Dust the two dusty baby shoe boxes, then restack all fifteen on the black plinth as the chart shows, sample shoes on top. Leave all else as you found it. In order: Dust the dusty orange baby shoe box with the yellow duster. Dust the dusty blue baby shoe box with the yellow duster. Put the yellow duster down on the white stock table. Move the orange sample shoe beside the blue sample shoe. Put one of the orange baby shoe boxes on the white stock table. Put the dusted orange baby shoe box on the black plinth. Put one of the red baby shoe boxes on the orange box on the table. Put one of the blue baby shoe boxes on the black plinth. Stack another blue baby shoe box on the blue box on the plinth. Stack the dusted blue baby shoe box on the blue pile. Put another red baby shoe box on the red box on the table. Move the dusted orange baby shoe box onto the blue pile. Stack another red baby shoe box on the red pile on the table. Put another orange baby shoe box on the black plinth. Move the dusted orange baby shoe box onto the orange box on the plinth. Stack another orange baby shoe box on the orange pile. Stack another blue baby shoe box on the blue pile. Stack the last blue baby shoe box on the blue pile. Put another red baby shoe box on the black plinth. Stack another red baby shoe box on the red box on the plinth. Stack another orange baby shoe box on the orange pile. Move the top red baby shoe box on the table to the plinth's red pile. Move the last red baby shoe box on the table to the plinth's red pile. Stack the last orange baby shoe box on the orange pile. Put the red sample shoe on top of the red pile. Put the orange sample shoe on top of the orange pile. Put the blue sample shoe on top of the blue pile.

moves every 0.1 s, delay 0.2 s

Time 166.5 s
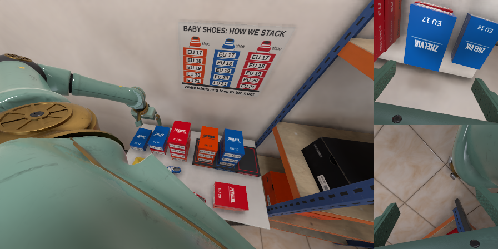C551 R557740176500600500425500566110e554613169 L442640364504598519402501518110e395541320 E541550

L460539508503500500500
L465542507
L472545505502499500500
L484542503
L493536500
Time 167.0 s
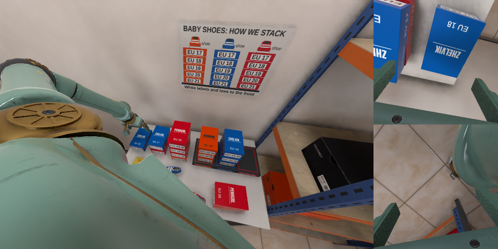C551 R558740176500600500425500566110e554613169 L421662368504597523402500518110e401547326 E541550

L499521499500500500500
L501507500
hold
hold
hold
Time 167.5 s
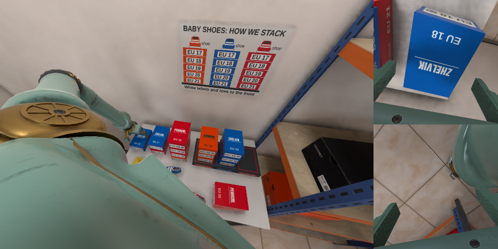C551 R557740176500600500425500566110e554613169 L418674369504597524402500517110e407554330 E541550

hold
L500510503500502500500
L500520505500504500500e517518506
L501525508501504500500e520524505
Re500500497 L501526508e512529498
L501525507500501500500e505533490
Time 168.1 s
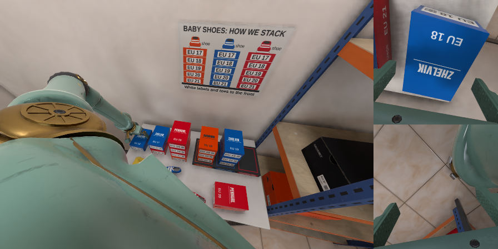C551 R557740176500600500425500566110e554613168 L418679370505597524402500521110e412560332 E541550

L498523505e503531486
L499521504e504529487
L500516502e504521490
L500509502
L500505501
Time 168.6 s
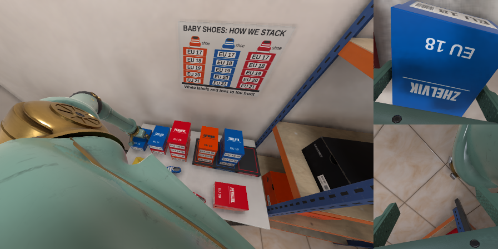C551 R557740176500600500425500566110e554613168 L419691373506597524403501523110e415574327 E541550

L499503500
hold
L500501500
L500500500500500500491
hold
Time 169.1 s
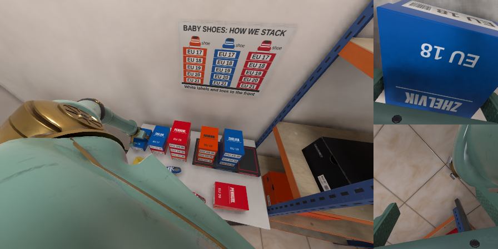C551 R557740176500600500425500566110e554613168 L418693373506597524403500523110e415577326 E541550

L500500500500500500494
hold
hold
L501496500
L501491500
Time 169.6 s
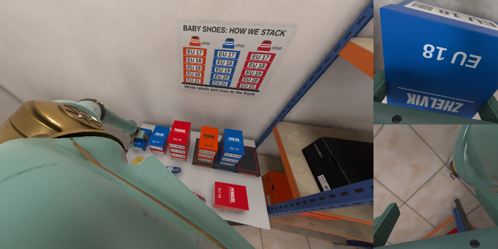C551 R557740176500600500425500566110e554613168 L418693373506597524403500523098e415577326 E541550

L500486501
L500482500
L500482500
L500485500
L500491499
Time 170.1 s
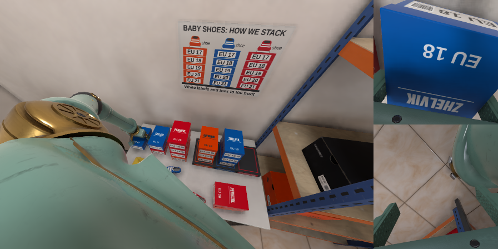C551 R557740176500600500425500566110e554613168 L419688373506597524403500523098e413568329 E541550

hold
hold
L501487500
L501474500
L500460500
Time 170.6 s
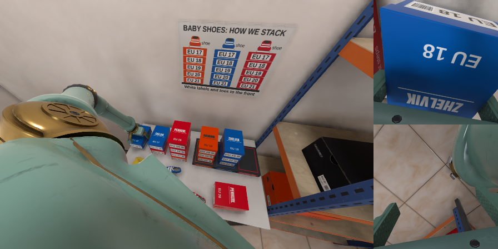C551 R557740176500600500425500566110e554613168 L419683373506597524403500523098e412564330 E541550

L501451498
L507447497
L516449496
L527454494
L536459492
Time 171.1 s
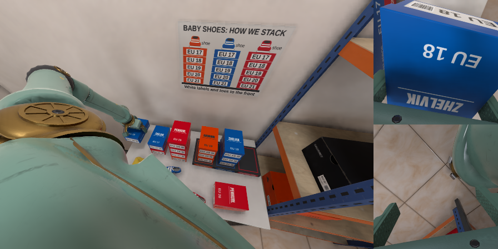C551 R558740176500600500425500566110e554613168 L420661373505597524403500522098e399545325 E541550

L541462492
L542464492
L543465491
L543466490
L545469490
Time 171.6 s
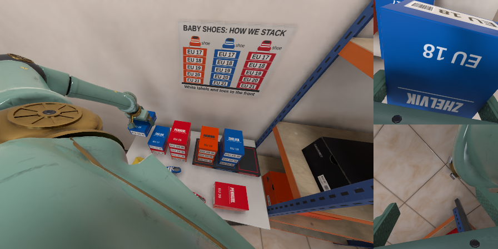C551 R557740176500600500425500566110e554613168 L440641369505597525403500522098e395540320 E541550

L548475490499500500500
L551484489
L553492488
L554496488500499500500
L554498488e537512527
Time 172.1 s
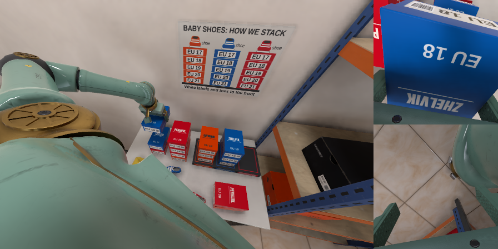C551 R557740176500600500425500566110e554613168 L465628363505597524402500522098e403544329 E541550

L554499488500500499500e542510526
L553499488
L553499488
L554499488
L553499488500500500500
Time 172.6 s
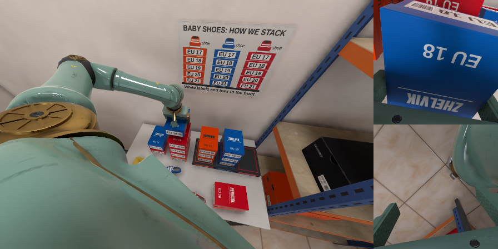C551 R557740176500600500425500566110e554613168 L493628357505597524402500521098e426550341 E541550

L553499488
L554499487
L553500487
L553502488
L553503488500499499500e553504495
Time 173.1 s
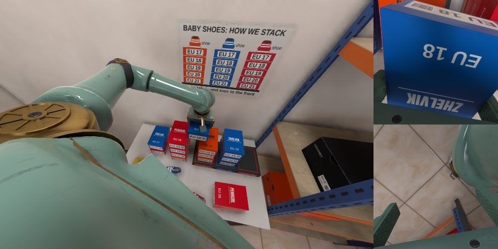C551 R557740176500600500425500566110e554613168 L522628351505597524402500521098e454555346 E541550

L553504488
L553504488
L552508488
L548511489
L534518493
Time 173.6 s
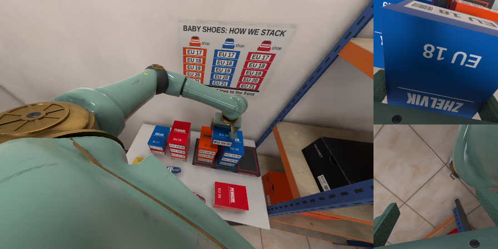C551 R557740176500600500425500566110e554613168 L550631345505597524402500520098e482559340 E541550

L519523496
L507521499
L502515500
L500510501
L499507500500500500512
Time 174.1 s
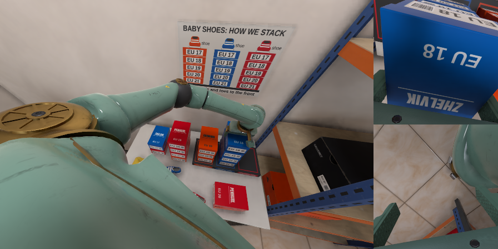C551 R557740176500600500425500566110e554613168 L564641342505597524402500520098e493565333 E541550

hold
hold
hold
hold
hold
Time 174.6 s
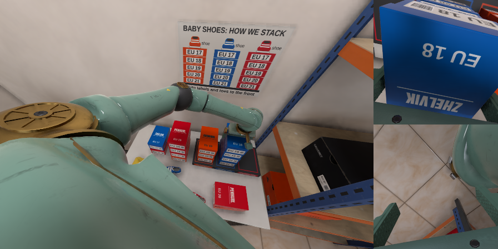C551 R557740176500600500425500566110e554613168 L563643342505597524402500520110e493566332 E541550

L500491500
L500480500
L499467501
L494458501
L478462504
L461473507e464479522
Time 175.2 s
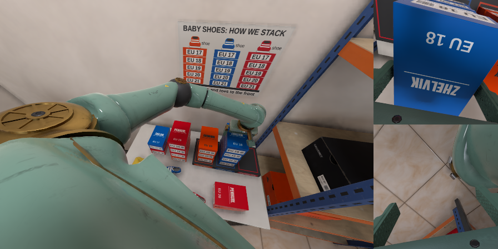C551 R557740176500600500425500566110e553613168 L563633342505597524402501520110e490560336 E541550

L450486510
L445495511
L443500511
L443501511
L443502511
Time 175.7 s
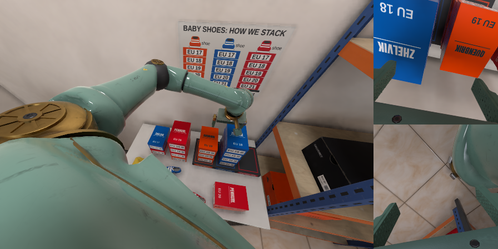C551 R557740176500600500425500566110e554613168 L541623346506597524402501520110e466553346 E541550

L443504511
L443506511
L444506510
L444506510
L445506511
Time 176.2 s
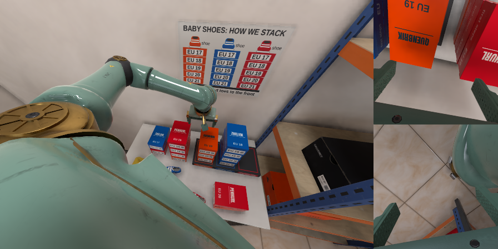C551 R557740176500600500425500566110e554613168 L508625353506597524402501520110e436551345 E541550

L444507511
L445507511
L445506510
L446506510
L446507510
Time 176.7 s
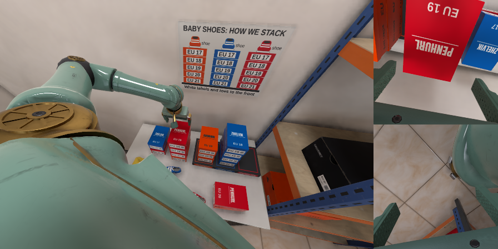C551 R557740176500600500425500566110e554613168 L482628358505597524402500520110e411547334 E541550

L447510510
L455522509
L466536507
L481547504
L493551501
